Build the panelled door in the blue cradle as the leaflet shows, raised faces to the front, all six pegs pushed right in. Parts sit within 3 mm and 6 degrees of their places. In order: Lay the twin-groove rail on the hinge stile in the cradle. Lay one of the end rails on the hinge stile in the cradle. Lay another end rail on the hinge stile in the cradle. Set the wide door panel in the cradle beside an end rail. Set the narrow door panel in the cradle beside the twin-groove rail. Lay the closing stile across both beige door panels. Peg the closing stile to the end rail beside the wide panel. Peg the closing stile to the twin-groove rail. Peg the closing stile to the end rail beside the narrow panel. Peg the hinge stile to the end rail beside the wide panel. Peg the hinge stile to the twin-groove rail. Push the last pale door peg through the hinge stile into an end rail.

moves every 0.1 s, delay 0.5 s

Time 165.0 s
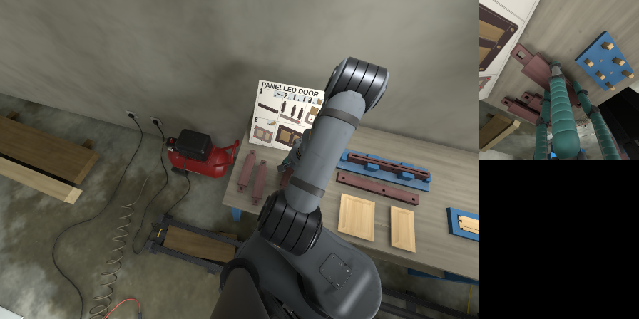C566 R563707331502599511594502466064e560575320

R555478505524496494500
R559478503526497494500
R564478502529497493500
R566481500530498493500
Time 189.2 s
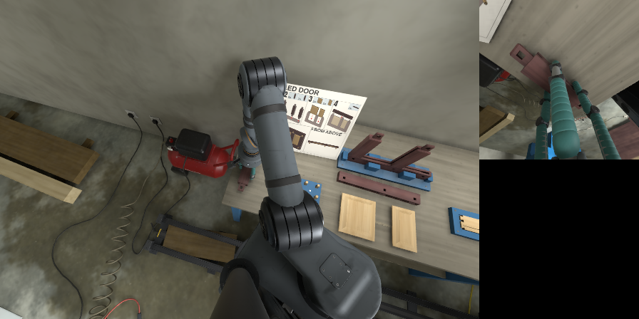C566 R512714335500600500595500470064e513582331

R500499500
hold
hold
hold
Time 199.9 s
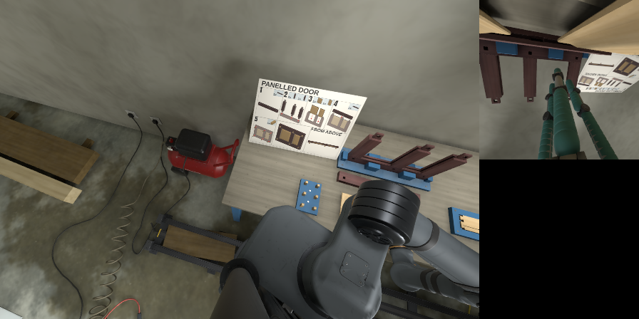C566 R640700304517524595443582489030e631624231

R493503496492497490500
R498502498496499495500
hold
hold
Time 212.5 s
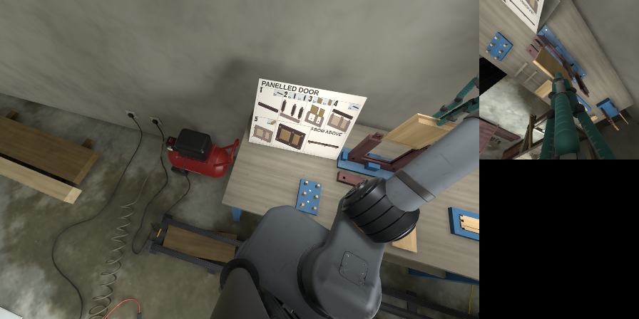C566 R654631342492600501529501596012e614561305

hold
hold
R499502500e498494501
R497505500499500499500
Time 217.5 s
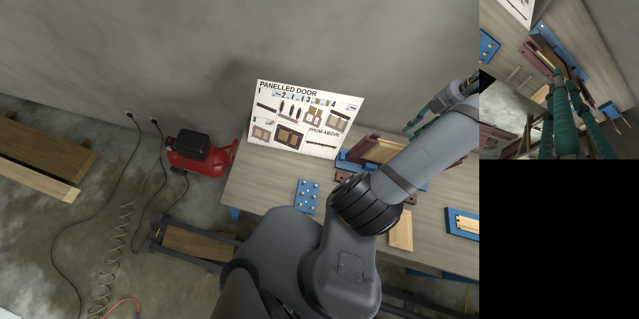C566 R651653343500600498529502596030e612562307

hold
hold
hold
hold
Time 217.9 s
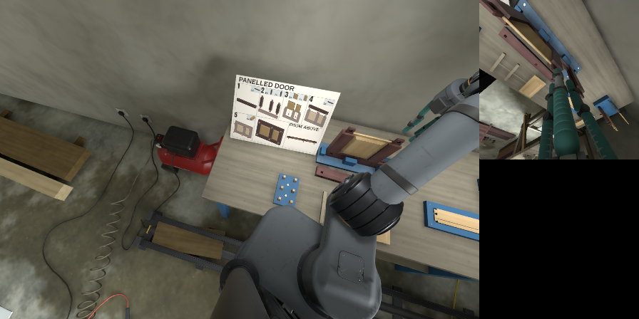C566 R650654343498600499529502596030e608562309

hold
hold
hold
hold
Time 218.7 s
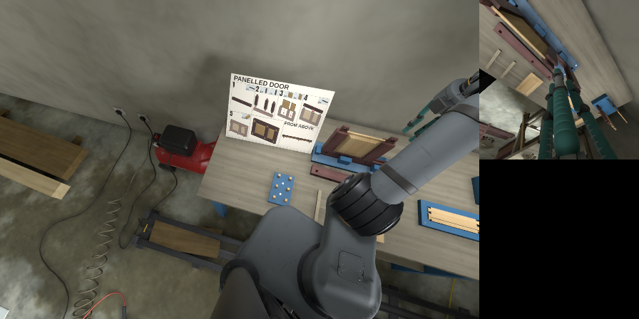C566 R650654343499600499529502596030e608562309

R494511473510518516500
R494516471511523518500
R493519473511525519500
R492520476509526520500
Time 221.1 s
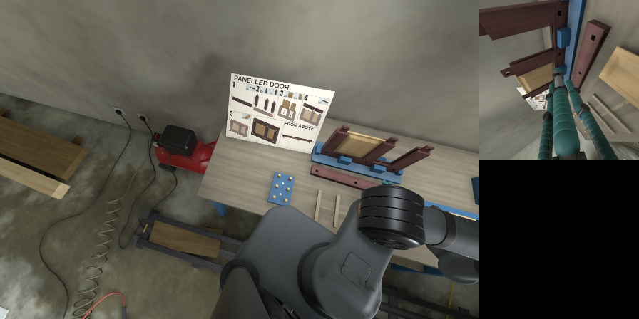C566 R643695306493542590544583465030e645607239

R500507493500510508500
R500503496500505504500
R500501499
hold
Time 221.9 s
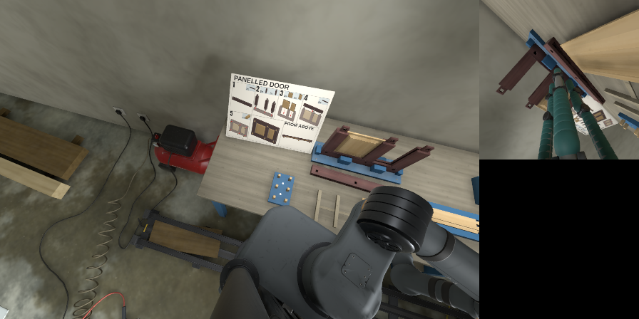C566 R643706296526542587488591460030e636618223

R501504500
R502509501
R503515501499500499500
R504518501
R502516499
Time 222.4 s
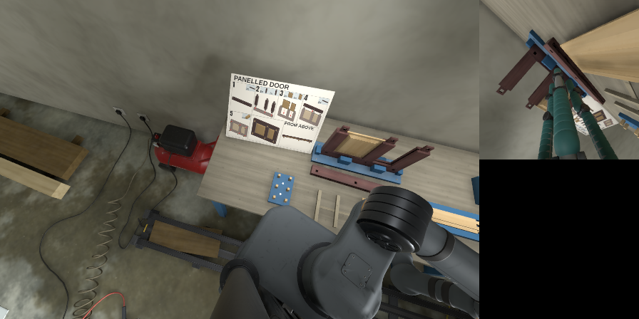C566 R643706296525542587488591460030e637618223

R500511495
R498506490
R496502486
R495501482
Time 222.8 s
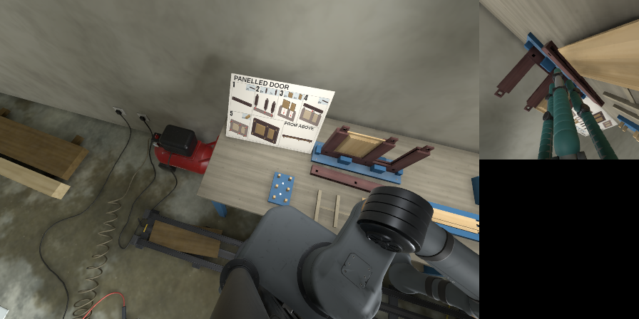C566 R644710297525542587489591459030e637623225

R494500481
R495500481
R495499482
R495495484500500500500
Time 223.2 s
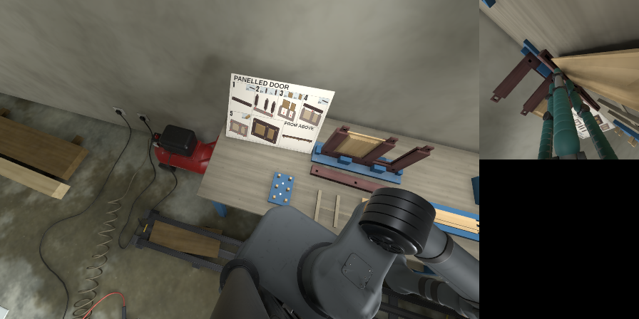C566 R644714294526542587489591459030e635626221

R495490485501500500500
R494488479503500500500
R492490471505500499500
R490494460509500497500
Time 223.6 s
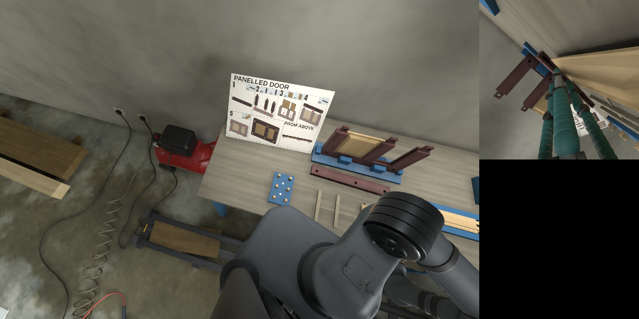C566 R641714286526542587489591459030e631626211

R487498452512499496500
R485502447513499496500
R484505447513499497500
R486511455514499496500
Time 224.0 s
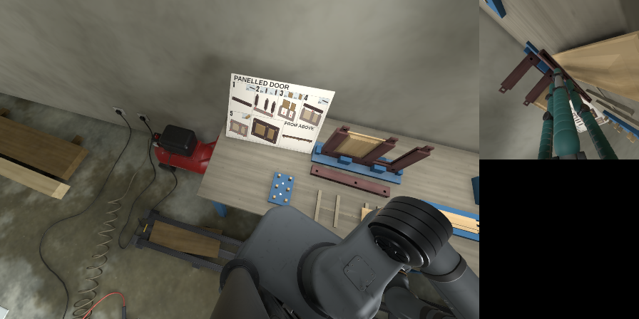C566 R639710277527540588489592462030e626624199

R488517464514499496500
R492522477512500497500
R496523489509500498500
R499518499505500499500
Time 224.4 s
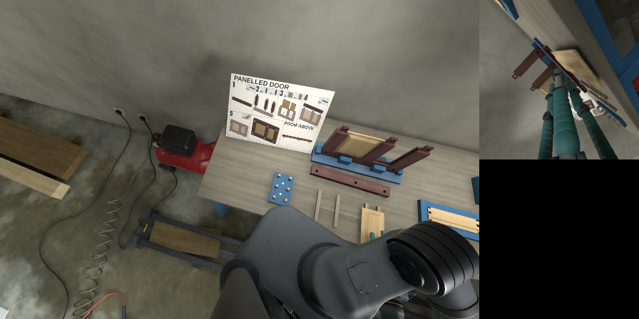C566 R633710256529523593494597478030e613637179

R501511502
R501506502
hold
hold
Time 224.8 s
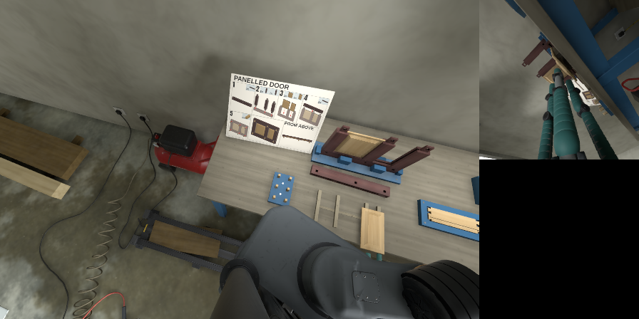C566 R628717242529503596500600497030e606659177

hold
R502502502
R503503505
R504504508
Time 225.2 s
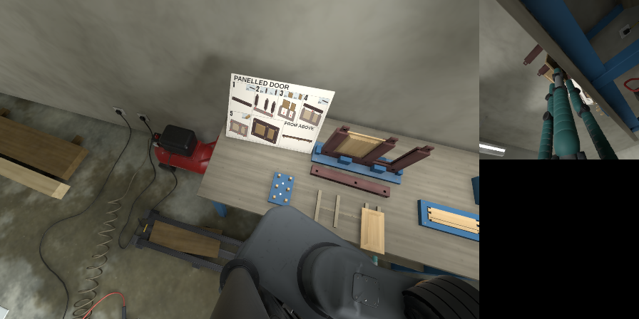C566 R628722242528500596500600500030e605664180

R505505511
R505504511500500500500
R504502510
R503500506
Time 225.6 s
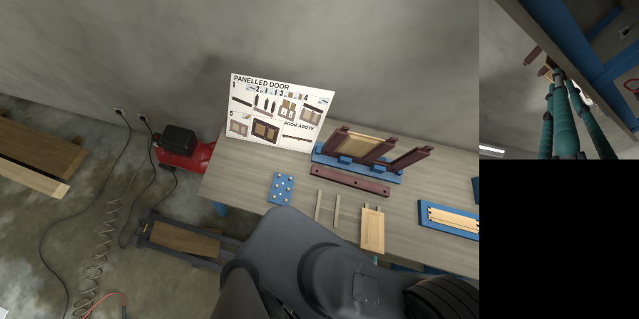C566 R629722243528500596500600500030e605664181

R501499503500500500470
hold
hold
hold
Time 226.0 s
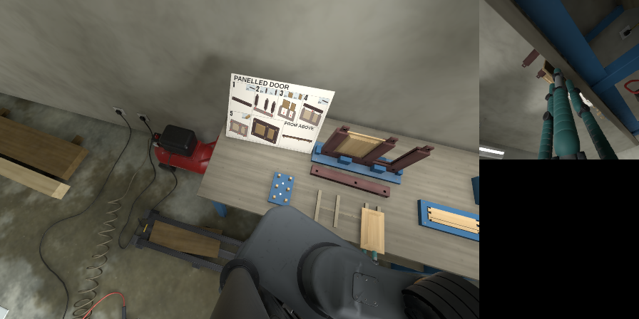C566 R630724247528500596500600500030e607666184

hold
hold
hold
hold
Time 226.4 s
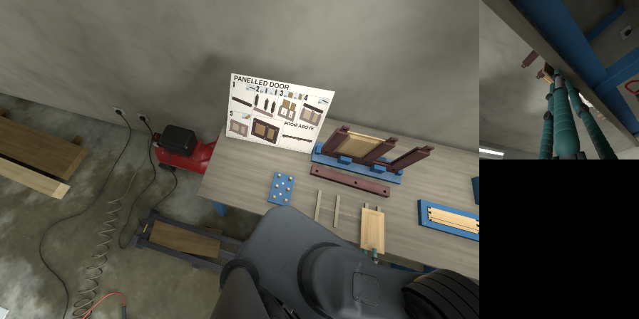C566 R631723249528500596500600500020e608665185

hold
R500498499
R500493500
R500484500499499500500
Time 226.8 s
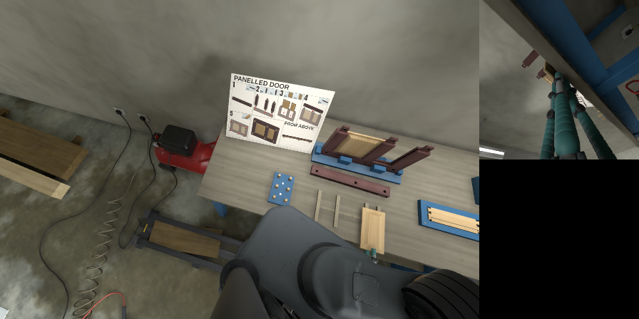C566 R631723249528499596500600501012e608665185

R500477502500497499500
R500472507499492496500
R501469513499486492500
R502469519498479489500
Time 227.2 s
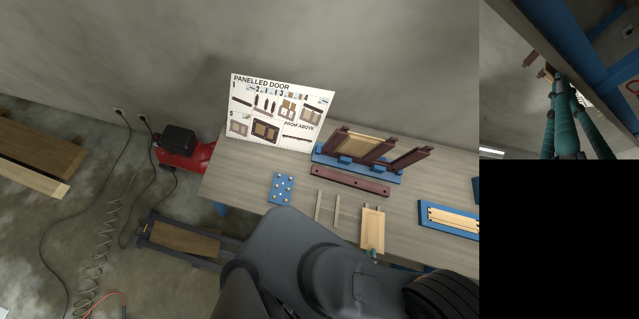C566 R631722249528500596500600500012e608663184

R503470523497475487500
R505469526497473485500
R506468527497471483500
R507468528497472482500
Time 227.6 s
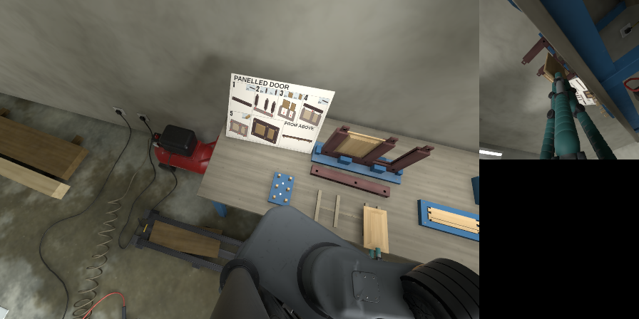C566 R632712251521503598504600496012e618650181

R508468528497473483500
R509467530498473482500
R510466531498472481500
R509468531498473482500
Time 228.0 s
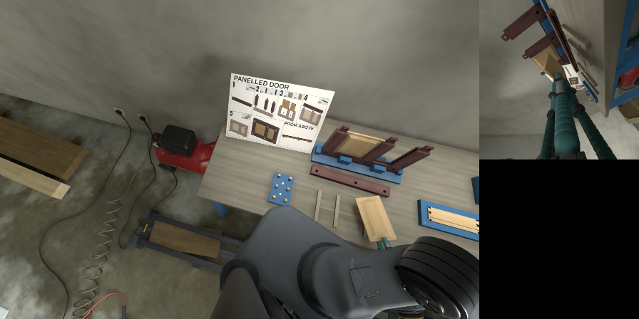C566 R633699261484509598526596496012e642632198

R509469531498476482500
R509468531499476481500
R510467532499475480500
R511467533499475480500
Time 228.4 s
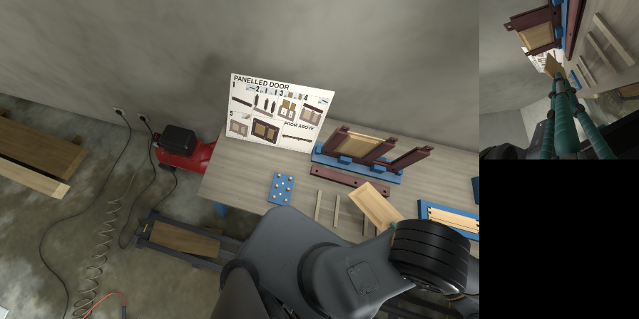C566 R637685274450525583552585506012e656609226

R511467534499476479500
R511467533500476479500
R511467533500477479500
R512466535500477478500
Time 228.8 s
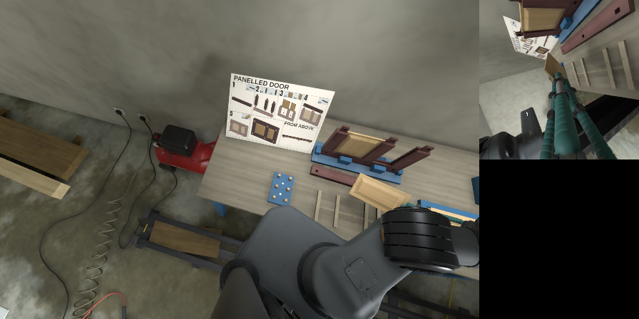C566 R641670288433546558569568527012e655587253

R512465537500476477500
R512465537500477477500
R513465537500478478500
R513465538500478477500
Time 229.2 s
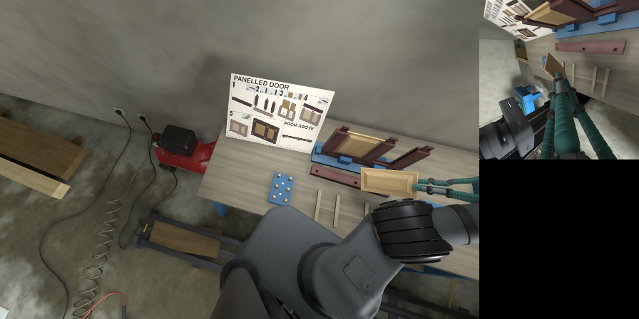C566 R646656302435569531573545552012e644571273

R513465540501478476500e469491529
R511467540501481477500e471493527
R509471536500484480500
R508478526500488485500
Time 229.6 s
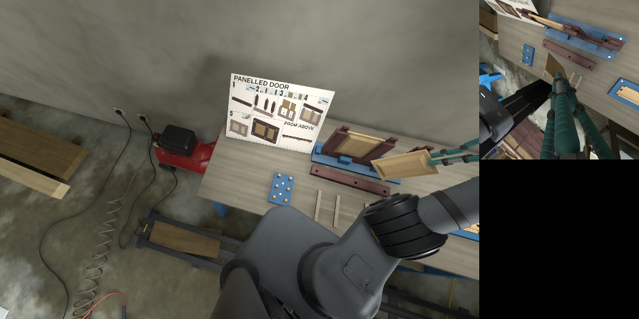C566 R651640318456589510561521576012e630561288

R506486517500491490500
R503493509
hold
R500500500
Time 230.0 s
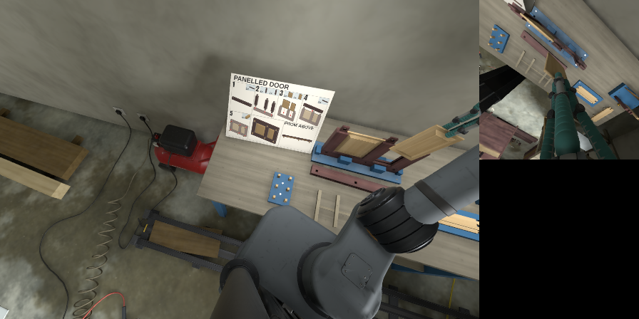C566 R656626335487599501539504592012e618558299

hold
hold
hold
hold
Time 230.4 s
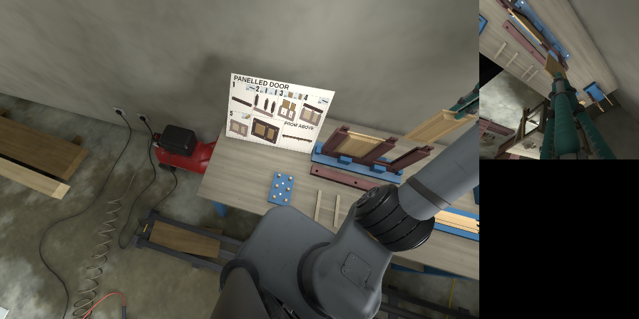C566 R657620341500600500529500596012e615558302

R501502499
R502504498501500501500
R503507498501500503500
R504510498501500504500
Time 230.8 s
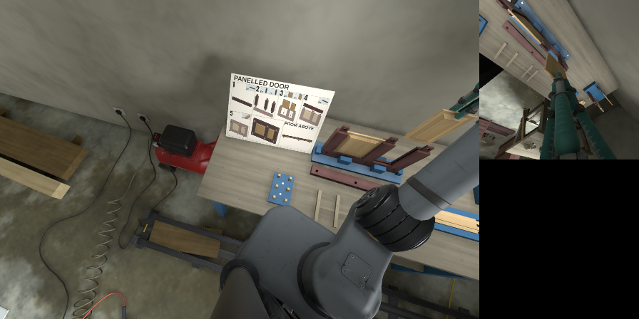C566 R657620341500600500529500596012e616558302

R505512499501500504500
R504512499501500503500
R503509499501500502500
R502506499501500502500
hold
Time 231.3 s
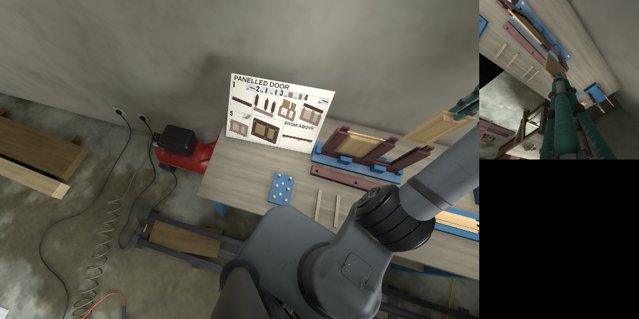C566 R658623341497600501529500596012e618560302

hold
hold
hold
hold
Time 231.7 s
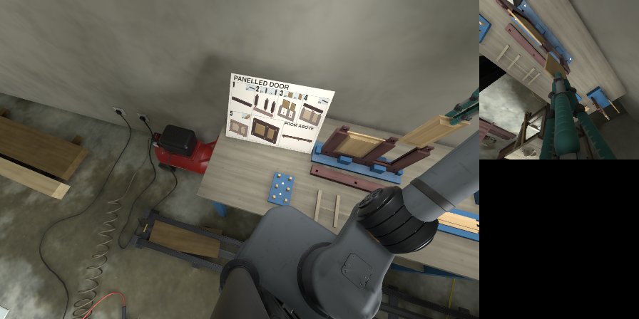C566 R660627340492600502529500596012e621562301

hold
hold
R500501500
hold
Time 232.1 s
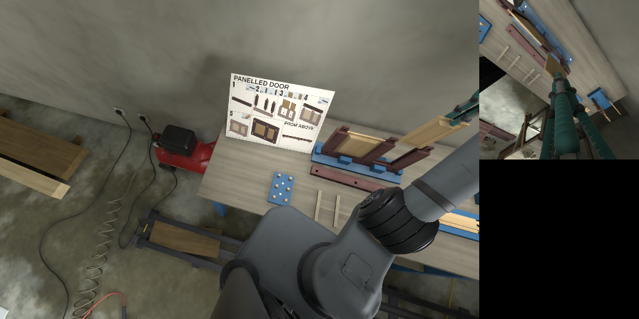C566 R660628340491600503529500596012e622562301

R500503500
R499504500
R499504500
R500504500
R501504499
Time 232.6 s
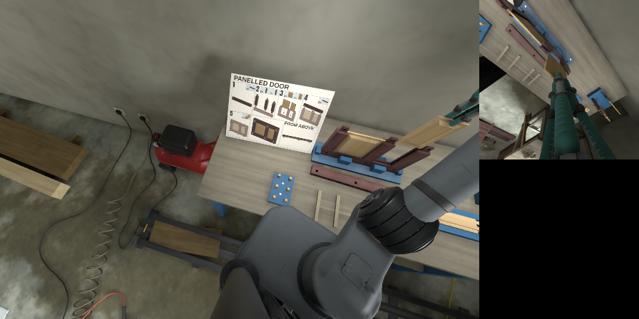C566 R660628340492600503529500596012e622562301

R501503499
R501502500
R502502500
R502504500
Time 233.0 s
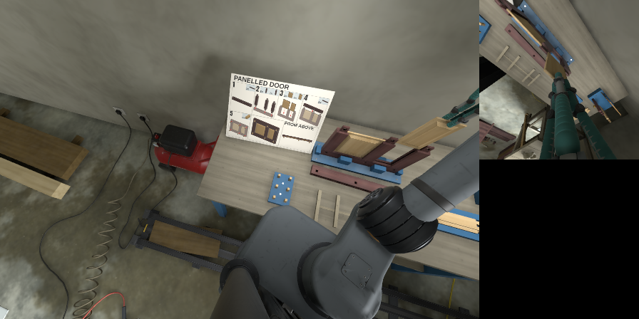C566 R660630340491600503529500596012e621562301

R501505499
R500505499
R500503500
R500502500
